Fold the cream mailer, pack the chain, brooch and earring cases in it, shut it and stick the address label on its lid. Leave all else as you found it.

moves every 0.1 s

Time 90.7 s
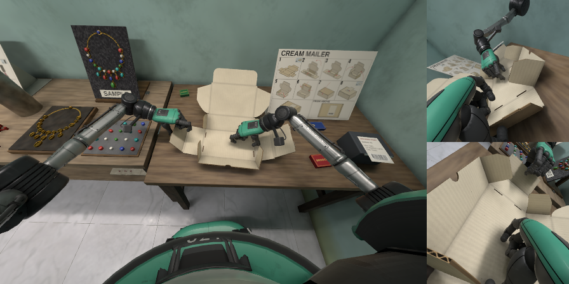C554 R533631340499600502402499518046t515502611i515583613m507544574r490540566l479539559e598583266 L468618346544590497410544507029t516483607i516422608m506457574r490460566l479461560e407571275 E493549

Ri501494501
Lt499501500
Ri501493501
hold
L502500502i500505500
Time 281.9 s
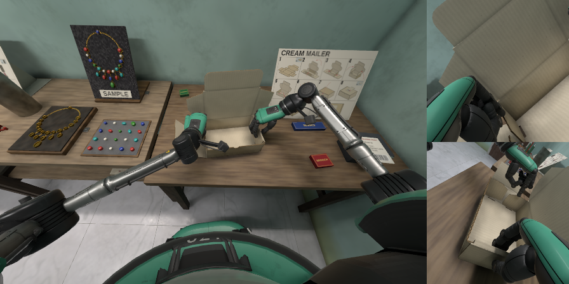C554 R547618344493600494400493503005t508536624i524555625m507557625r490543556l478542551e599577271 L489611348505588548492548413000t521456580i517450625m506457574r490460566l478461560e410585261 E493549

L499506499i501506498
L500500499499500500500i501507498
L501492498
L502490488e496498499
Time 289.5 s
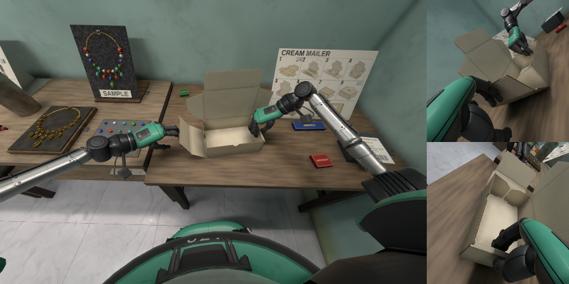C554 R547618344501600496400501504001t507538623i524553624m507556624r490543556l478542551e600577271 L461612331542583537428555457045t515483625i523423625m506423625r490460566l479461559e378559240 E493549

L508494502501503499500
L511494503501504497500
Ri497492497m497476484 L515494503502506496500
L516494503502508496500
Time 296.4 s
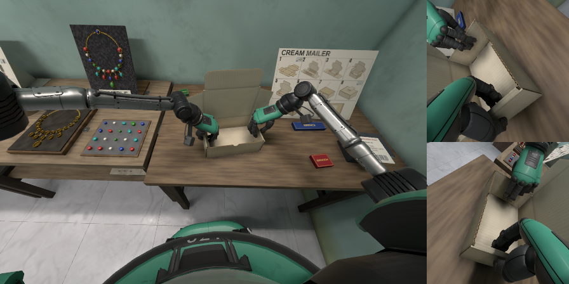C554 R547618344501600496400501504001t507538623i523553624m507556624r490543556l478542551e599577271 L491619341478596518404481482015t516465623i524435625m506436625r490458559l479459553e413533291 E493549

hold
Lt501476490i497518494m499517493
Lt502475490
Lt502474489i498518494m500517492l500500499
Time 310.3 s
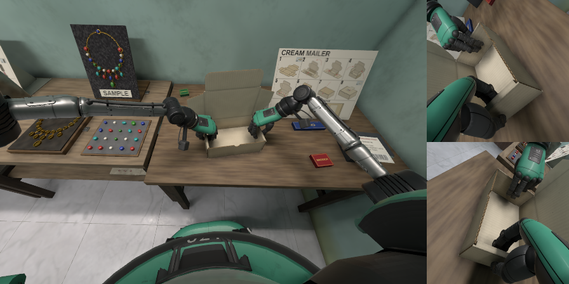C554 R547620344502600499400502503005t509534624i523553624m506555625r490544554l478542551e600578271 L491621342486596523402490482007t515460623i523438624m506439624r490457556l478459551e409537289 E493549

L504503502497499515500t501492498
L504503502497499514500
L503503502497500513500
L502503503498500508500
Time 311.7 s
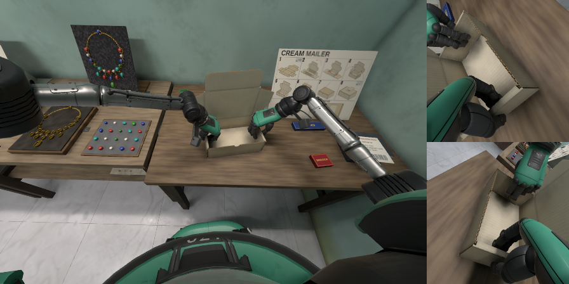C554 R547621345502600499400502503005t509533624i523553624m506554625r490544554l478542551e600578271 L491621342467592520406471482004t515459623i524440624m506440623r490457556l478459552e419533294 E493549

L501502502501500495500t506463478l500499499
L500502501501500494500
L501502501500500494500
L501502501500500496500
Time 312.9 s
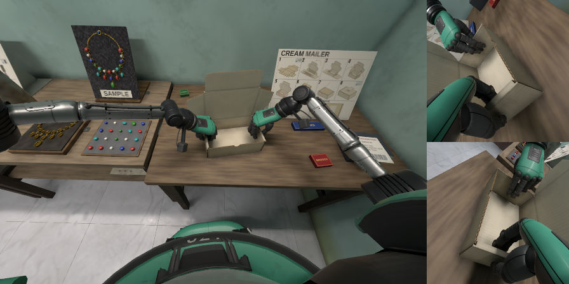C554 R547621345502600499400502503005t509533624i523553624m506554625r490544554l478542551e600578271 L492621342492596526402497482004t515461624i522442623m506442623r490456556l478458551e407538289 E493549

L499516502t502479492i500502499m500504498
L499518502t502479492e503507501
Lt502479492
L498518501t502479492m500503499
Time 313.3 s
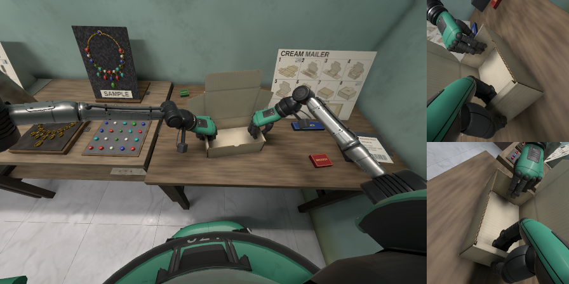C554 R547621345502600499400502503005t509533624i523553624m506554625r490544554l478542551e599578272 L492621343494596527402498482005t515463624i523443623m506443623r490456556l478458551e407538289 E493549

Li500501500m500502499
Lt502480492i499500500
Li499500500
hold
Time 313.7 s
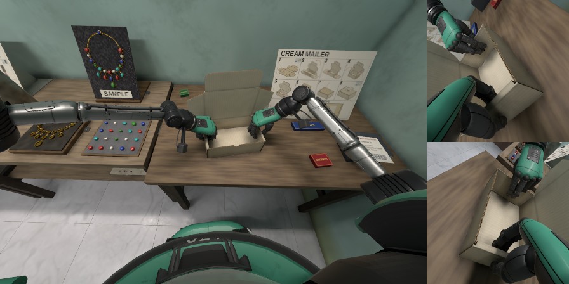C554 R547621345502600499400502503005t509533624i523553624m506554625r490544554l478542551e599578272 L492621343494596527402498482005t515463624i522442623m506443623r490456556l478458551e407538289 E493549

Li501500500
Lt502481493m500501499
Lt502484495i501498501m499500500
Lt501485495
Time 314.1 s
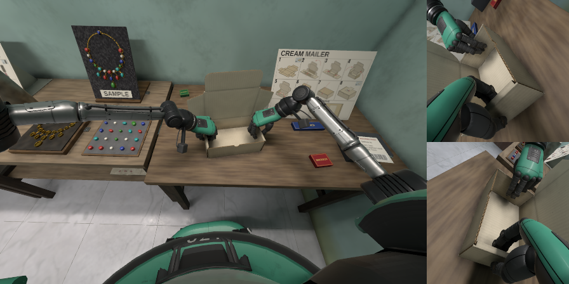C554 R547621345502600499400502503005t509533624i523553624m506554625r490544554l478542551e599578272 L492621343494596527402499482007t515463624i523441624m506442623r490456556l478458551e407538289 E493549

L498519501t501486496i500498501m500500501
L498520501t501487496i500498500
L498521501t501487496m501500500
Lt501487496
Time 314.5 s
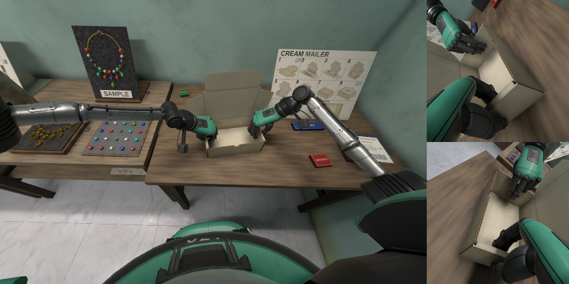C554 R547621345502600499400502503005t509533624i523553624m506554625r490544554l478542551e599578272 L492622343494596527402499482010t515465625i523439624m506441624r490456555l478458551e407539289 E493549

L497521500m500499500
hold
Lt501487496i500499500
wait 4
R500503504499500500500 L500502504499500500500
hold
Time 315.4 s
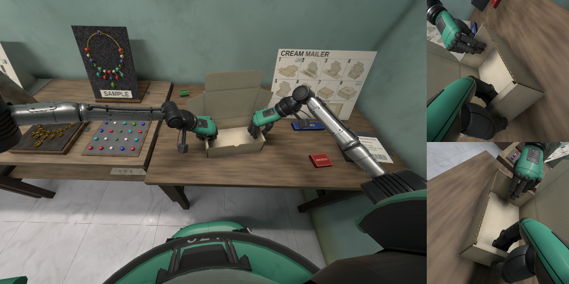C554 R547620345502600499400502503005t510534624i523553624m507555625r490544555l478542551e600578271 L492621343493596527402498482011t515465625i523438624m506440624r490456555l478458551e407538289 E493549

R500503503 Lt501488497
hold
hold
R498510498497500501500t504512497 L499514496498499499500m500502499
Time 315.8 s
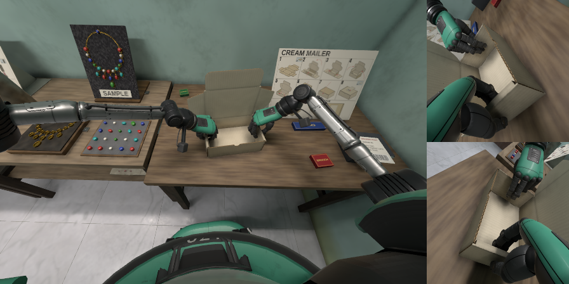C554 R548620345502600499400502503005t511534624i523553624m507555625r490544555l478542551e599577271 L492621343494596527402499482011t515465625i523438624m506439624r490456555l478458551e407538288 E493549

R498516497495501501500 L498522494497499499500
R499517496 L497523493
Rt506513497m499498499 Lm500501500
R500517497
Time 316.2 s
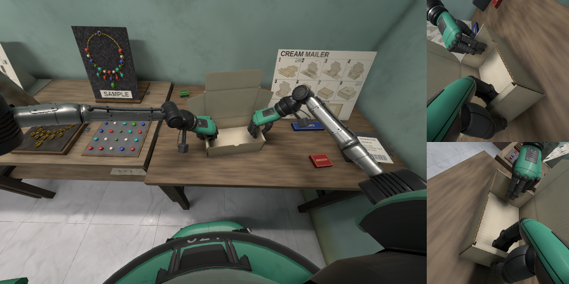C554 R547621346501600498400501504006t510533625i523553624m506554625r490544554l478542551e599578272 L492622344494596527402499482012t513466625i523438624m506440624r490456555l478458551e407540289 E493549

Rt506513497m500498499
R500517497496500500500 L496522495497499499500t503485495i500501500
L496517496t503478492i500504499m499505498r500501502l500501501
L496511497498500498500t504474490i499506498m499506497
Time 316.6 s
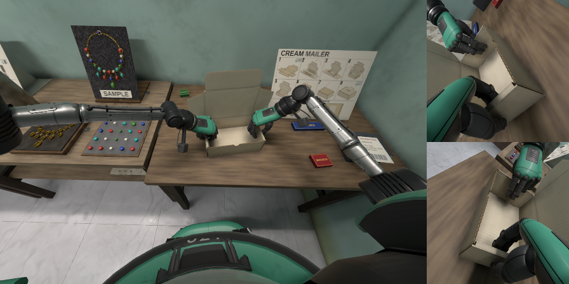C554 R547621346501600498400501503006t510532625i523553624m506554624r490544554l478542551e599578272 L492621343495596527402500481010t513465625i523439624m506440624r490456555l478458551e407540288 E493549

L496505498500500497500r500501501
L496500499501500497500i499504499l501500499
L497500500
Lt504477491i500505499m500507497r500501499
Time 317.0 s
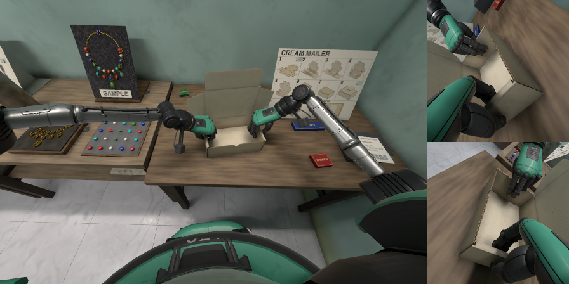C554 R547621345501600499400502503006t510532625i523553624m506554624r490544554l478542551e599578272 L491621343497596528402502482005t514462624i522441623m506441623r490456557l478459551e405540287 E493549

L500501501499499498500i500503499m500505498
Lt503479492
hold
hold
L500504501500499500500t503476490i499504499m500506497
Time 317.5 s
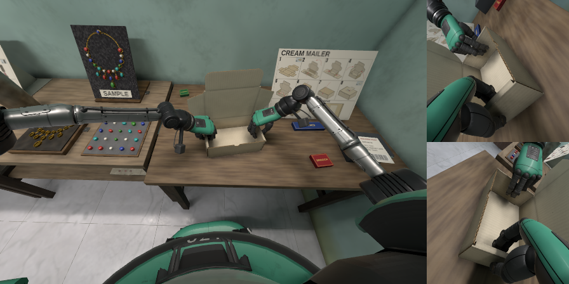C554 R547621345501600499400502503006t510532625i523553624m506554624r490543554l478542551e599578272 L491621342497596528402502482005t514461624i523442623m506441623r490456556l478459551e405540286 E493549

L499507501499499501500t503475489m500507497
L499510501t503474489i499506499m500508497e503499502
L499513501499500501500i500506498e504501502
L498515501498500502500i500505498
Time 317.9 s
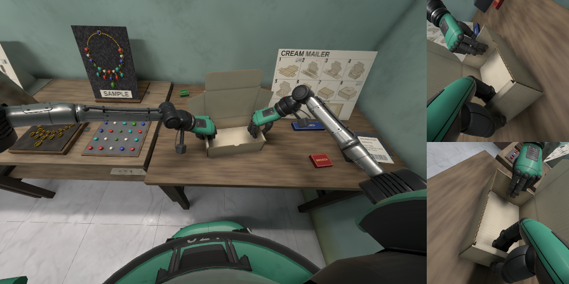C554 R547621346501600498400502503006t510532625i523553624m506554624r490544554l478542551e599578272 L492621343496596529402501482004t514462624i523443624m506442623r490456556l478459550e406539288 E493549

L498518500t504473488
L497521500498499502500
L497523500498499502500
L497523500497500502500
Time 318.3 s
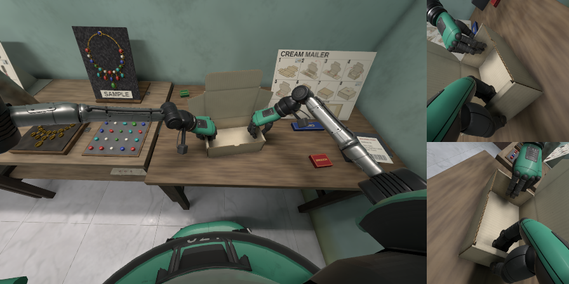C554 R547621346501600498400501504006t510532625i523553624m506554624r490544554l478542551e599578273 L492622344493595529402499481004t514462624i523443623m507442623r490456555l478459550e407539289 E493549

hold
hold
R500513498t504510498m500499499 L497518500t503479492i499503499m499505498
R500509498497500500500t501503499m500499500 L498513499498499500500t501493498i500501500m500502500
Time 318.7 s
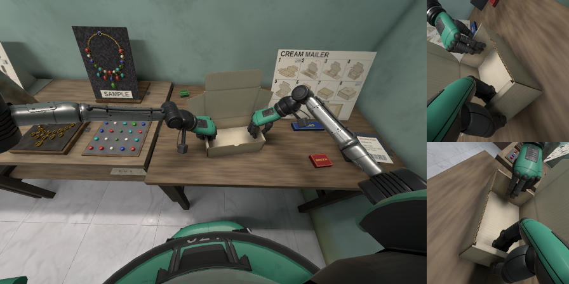C554 R547621346501600498400502504006t510532625i523553624m506554624r490544554l478542551e599578273 L492622344493595529402498482004t514461624i523443623m507442623r490456555l478459550e407539289 E493549

R500506498498500500500t500499500i500501500m500501500r500500501 L499509500t500501500i500499500m500499500
R500503499499500501500t500499500i500502500m500501500r500499500 L500505499500500500500t500501500
R500500500t501499500i500503500m500502500r500500499 L499502499t500501500i500498500m500498500
R500499500t501498500i500503500m500503500r500500499 L500499499500500499500t500501500i500497500m500497500
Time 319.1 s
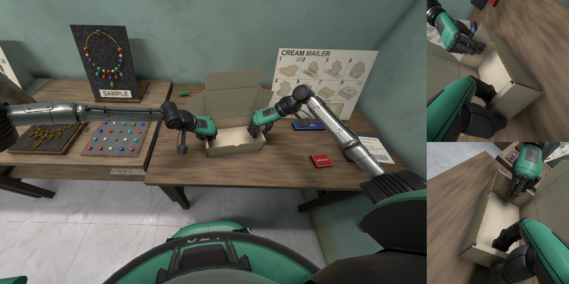C554 R547621344501600498400501503010t509530625i523554624m506555624r490543554l478542551e599578271 L492621342493595529402498482009t514464625i523441623m506441624r490456555l478459550e406538287 E493549

R500497500t502496499i500506500m500507500r500499502l500499501 L500498500t501507499i500494500m500494500r500501501l500501501
R500493499t503492499i501512501m500513500r500498506l500500503 L500494500t501516499i501487502m500488501r500500503l500501503
R500479499t504489500i501517502m500516501l500499504 L499480500t501518500i501481502m500484502r500501504l501502506
R502464500500501500500t503486500i500519501m500518501r500499507l501498506 L499466500t500518500i500479501m500482501r500502507
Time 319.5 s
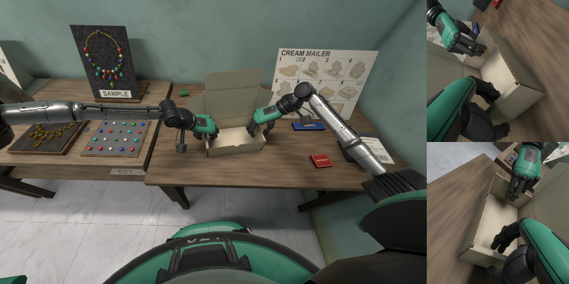C554 R547618344501600497400501503026t512524624i524564625m507566624r490542558l478542553e600576271 L491619342493596529402499482030t515475624i524430625m507431624r490457558l478460553e405537286 E493549

R510461503501506500500t502484500i500519500m500517500r500499505l501498503 L496459500499498500500t500516500i500480500m500482500r500501504e491478495
R520468506501512500500t501483500i500518500m500517500r500499505l500500502 L490462499498495499500t500517500i500482500m500482500r500500503l500500502e489479493
R530484509501519501500t501487500i500514500m500514500r500500502l500500502 L476474498497488498500t500516500i500487500m500484500r500500502l500500502e478486484
R538497512501524501500r500500502 L462487498495481496500i500492500m500491500e473494478
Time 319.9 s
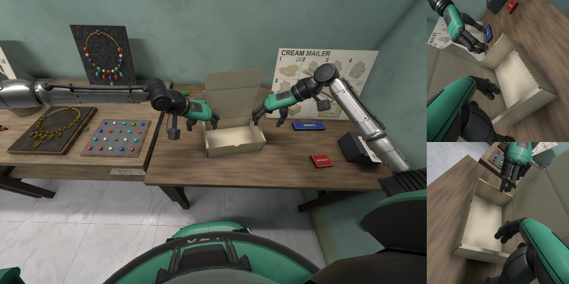C554 R555603347500600499402500520074t515502624i524591626m507591625r490540565l478540558e605572269 L486602341493596526404500473082t515500625i524402625m507404625r490458564l478461558e399529282 E493549

R542503514501526501500 L456494498493478495500i500498500m500498500r500500502l501500502e471497474
R543503514501527501500l501499501 L458497498493477495500i500502500r500501501e475499475
R543504514502527501500 L464498500493477495500i500503500r500501501l500500501e482501480
R543504514502527501500 L469497503494477495500r500501501e486500483
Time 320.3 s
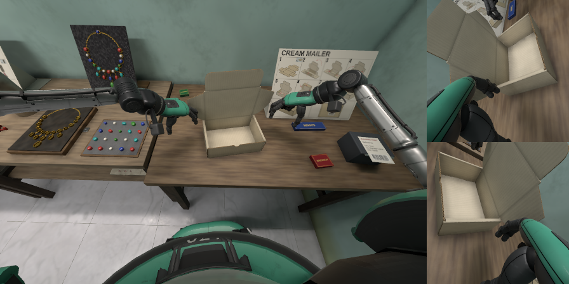C554 R573604353498600501418498557080t515499624i524594625m507594625r490540566l479539560e611570261 L469600341494599515418503442088t515505624i524401626m507402625r490459565l479461560e388528272 E493549

R543504513502526501500 L475498507494477496500
R543504513502526500500 L479499509493477496500
R542504514501527500500 L482499512493477495500
R542504514501527501500 L484500516494477495500
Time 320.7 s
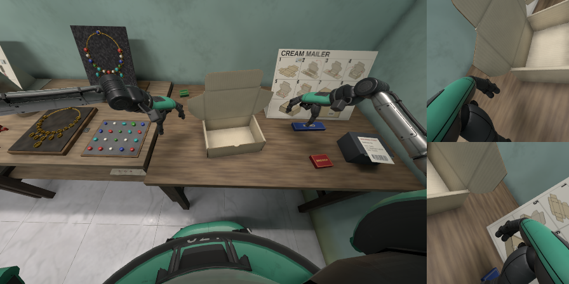C554 R591606359498600504446496584080t515499624i524594625m507594625r490540566l479539560e614568256 L459599344498600504443502418088t515505624i524402626m507402625r490460566l478461560e385529268 E493549

R542503513502526501500 L487502527496477497500
R543503513502526500500 L491502539498478499500e517501521
R543504514502527500500 L493503547499478500500e524500527
R539504513501525501500 L494503551500479501500e528503528
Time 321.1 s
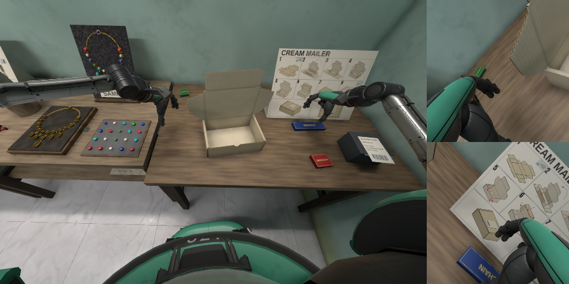C554 R607607364498600507478493597080t515499624i524594625m507594625r490540566l479539560e615568255 L455600356501600499469499405088t515505624i524402626m507402625r490460566l478461560e392529276 E493549

R524502508501516500500 L494503552501479501500e532505528
R508501503 L494503551501479501500e536506528
R500501500 L494503551501479501500e541507527
L494503548501480501500e543509524
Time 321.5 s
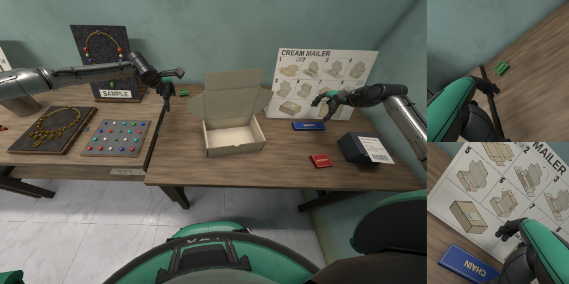C554 R616608367499600508497492600080t515499624i524594625m507594625r490540566l479539560e614568255 L452601378501600499501499400088t515505624i524402626m507402625r490460566l478461560e407532288 E493549

L497501530501488501500
L500501511501496501500
hold
hold
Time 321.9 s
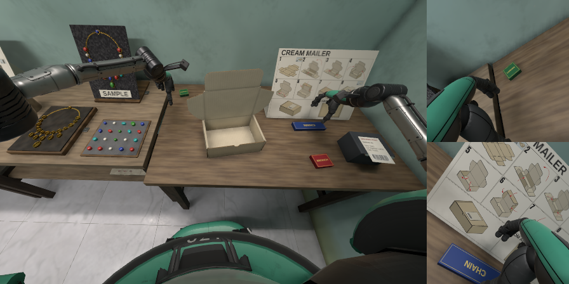C554 R616608367499600508497492600080t515499624i524594625m507594625r490540566l479539560e614568255 L451602388501600499516499401088t515505624i524402626m507402625r490460566l478461560e414534291 E493549

hold
L500500500
R501509499t500505500i500495500m500495500
R502524497
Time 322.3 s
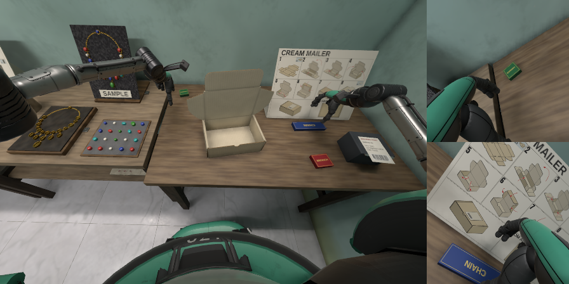C554 R616609367499600508497492600077t515500624i524592625m507593625r490540566l479539560e614568255 L451602388500600499516499401088t515505624i524402626m507402625r490460566l478461560e414534291 E493549

R503534496t500505500i500495500m500495500
R502535498t500505500
R501530499t500514500i500493500m500494499r500500497l500501498
R500523499t500503500i500498500m500498500r500500499l500501500
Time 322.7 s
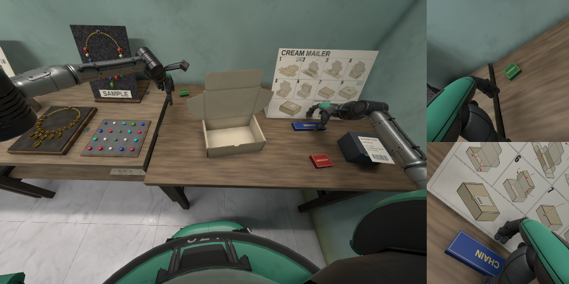C554 R617623366499600508497492600062t515509624i523586625m507587625r490540566l479539559e611573254 L451602388500600499515499401088t515505624i524402626m507402625r490460566l478461560e414534291 E493549

R500515499t500497500i500501500m500501500r500500501
R500506500l500500501
R500501500m500501500
hold
hold
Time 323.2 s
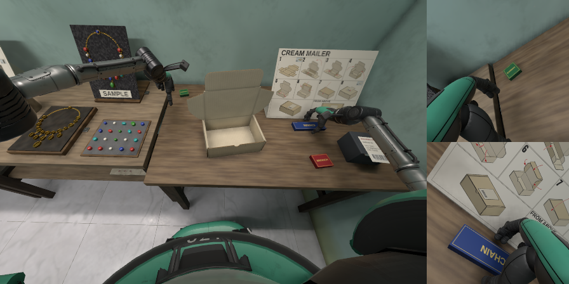C554 R617627366499600508497492600065t515507624i524587625m507588625r490540566l479540560e610574255 L451602388500600499515499401088t515505624i524402626m507402625r490460566l478461560e414534291 E493549

R500499500501500500500t500505500i500495500m500495500
hold
Rt500505500i500495500m500495500
Rt500504500i500495500m500495500
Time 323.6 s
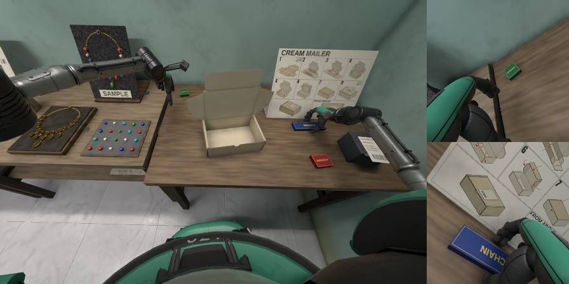C554 R617627366499600509497491600055t515512624i523581625m506582625r490540566l479540560e610575254 L451602388500600499515499401088t515505624i524402626m507402625r490460566l478461560e414534291 E493549

R499500500t500504500i500495500m500495500
Rt500504500i500495500m500495500
Rt500504500i500495500m500495500
Rt500504500i500495500m500495500
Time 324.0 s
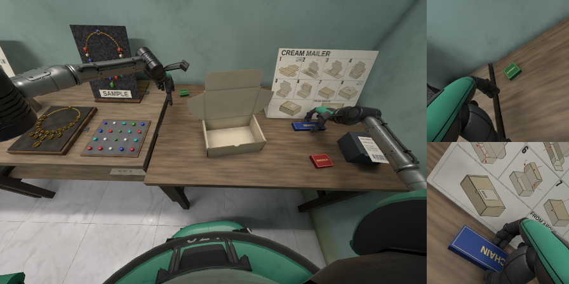C554 R616627366499600509497491600044t515516625i524575625m506576625r490540566l479540560e610575254 L451602388500600499515499401088t515505624i524402626m507402625r490460566l478461560e414534291 E493549

Rt500499500i500498500m500495500
Rt500503500m500499500
Rt500510499i500497499m500498499r500500498l500500498
R500499499t501516498i500494499m500496499r500500497
R500494499t501515497m500494498r500500497l501500497
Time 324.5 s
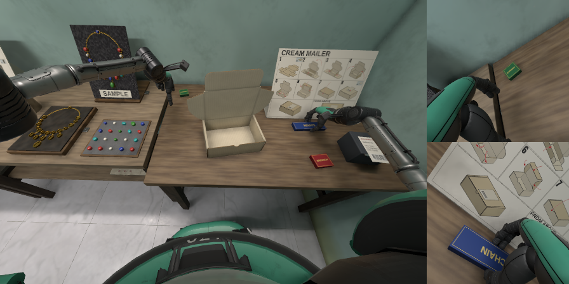C554 R616627366499600509497491600042t515518625i524574625m507575625r490540565l478540558e610575254 L451602388500600499515499401088t515505624i524402626m507402625r490460566l478461560e414534291 E493549

R500486500t501515497i499491499m499492498r500500497
R500475500r500500497l501501498
R500468500r500500497l500500498
R500477500r500500497l500500498
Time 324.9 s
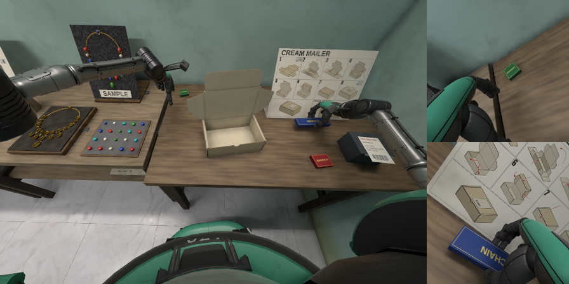C554 R616618366499600509497491600041t515518624i524574626m506574625r490540561l479540555e612572254 L451602388500600499515499401088t515505624i524402626m507402625r490460566l478461560e414534291 E493549

R500491500
R499499500500500500500m500493498r500501497l500501498
R500500500
R497499498
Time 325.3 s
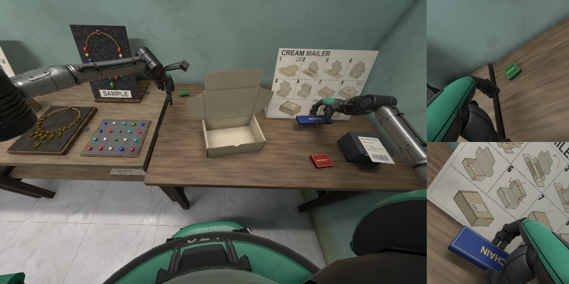C554 R617616366500600509497491600041t515518624i524574626m506574625r491541558l479541553e613571254 L451602388500600499515499401088t515505624i524402626m507402625r490460566l478461560e414534291 E493549

R479495493501499500500r499501499l500501498
R460490488502497500500
R451487485502497500500
R449487485502497500500r500501499
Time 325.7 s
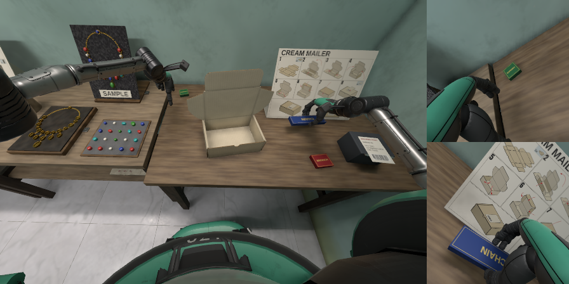C554 R603612362500599511494489599041t515518624i524574626m506574625r490542557l478542551e613572248 L451602388500600499515499401088t515505624i524402626m507402625r490460566l478461560e414534291 E493549

R449487485502497500500
R450487485501498501500
R450487485501498501500
R450487486
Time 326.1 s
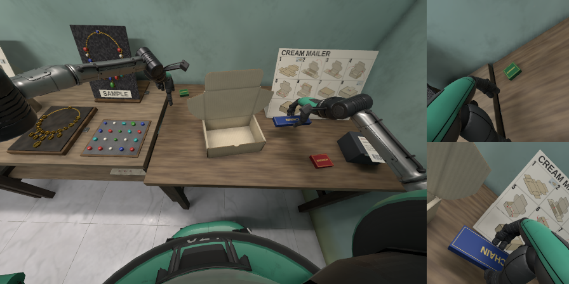C554 R584607356499599514491486599041t515518624i524574626m506574625r490542556l478542551e611575245 L451602388500600499515499401088t515505624i524402626m507402625r490460566l478461560e414534291 E493549

R449488487501499500500
R449489488501499500500
R448491488500498501500
R448494489500498501500
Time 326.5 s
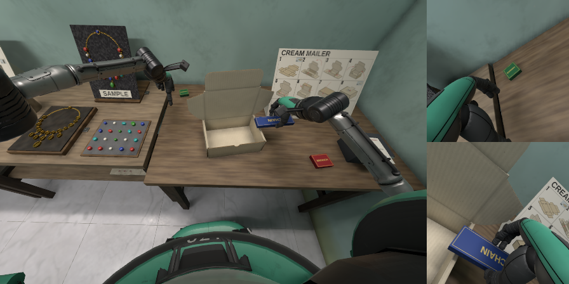C554 R559602350499599516489484598041t515518624i524574626m506574625r490542556l478542551e607580249 L451602388500600499515499401088t515505624i524402626m507402625r490460566l478461560e414534291 E493549

R448497491
R447499492501499500500
R447502493502498500500
R448507494502497501500
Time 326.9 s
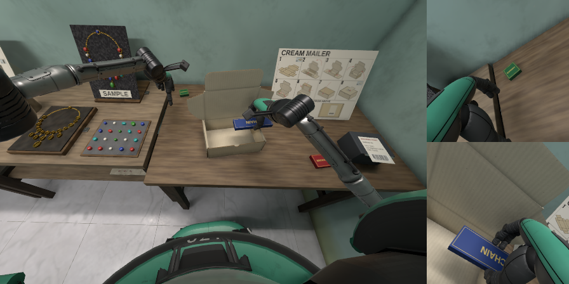C554 R539601347498599517488483598041t515518624i524574626m506574625r490542556l478542551e596587256 L451602388500600499515499401088t515505624i524402626m507402625r490460566l478461560e414534291 E493549

R451513497
R457520500501498500500
R473529504
R489535507
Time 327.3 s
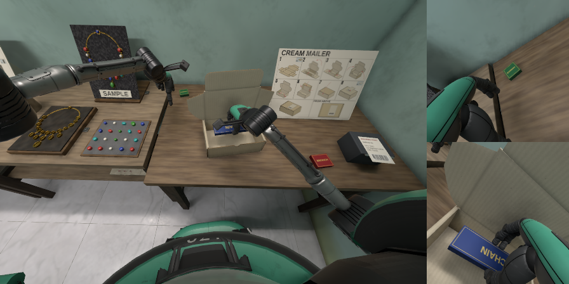C554 R519610347498598519485481597041t515518624i524574626m506574625r490542556l478542551e585593260 L451602388500600499515499401088t515505624i524402626m507402625r490460566l478461560e415534291 E493549

R497535507
R500531506
R501525503
R501519501
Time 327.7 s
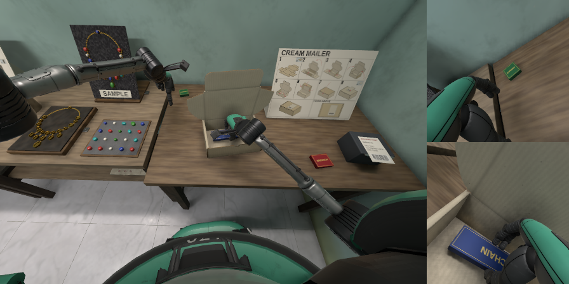C554 R518622349498598519485481597041t515518624i524574626m506574625r490542556l478542551e583595257 L451602388500600499515499401088t515505624i524402626m507402625r490460566l478461560e414534291 E493549

R501510500
hold
hold
hold
